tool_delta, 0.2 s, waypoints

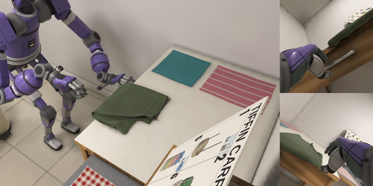R -306 850 909, 55 74 -38, 65 -67 -36, 46, tips 15 16 124, 21 77 126, 4 77 125, -13 78 122. L -82 1006 1117, 76 37 -53, -31 93 21, 38, tips 15 -20 125, 21 -73 126, 4 -73 126, -13 -73 121. Base. Camera 1744, -2 68 73, 100 3 0

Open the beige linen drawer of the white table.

R500500500500500500501t500500500i500500500m500500500r500500500 L500501512500500500497t500498500i500502500m500501500r500502500 B500500500
